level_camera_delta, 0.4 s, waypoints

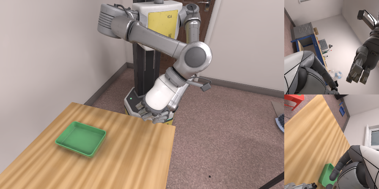R 14 367 352, -36 81 45, -57 19 -80, 1, tips 18 38 123, 19 63 123, 7 47 80, -11 43 71. L 19 418 380, -72 -38 -58, -63 1 77, 0, tips 17 -39 134, 18 -61 135, 7 -49 68, -11 -47 60. Camera 1273, 0 64 76, 100 1 0

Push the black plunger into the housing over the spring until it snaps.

R505507498535477538499t500501500i500500501m500500500r500500500 L500500500500500500499t495465483i507534481r500501500
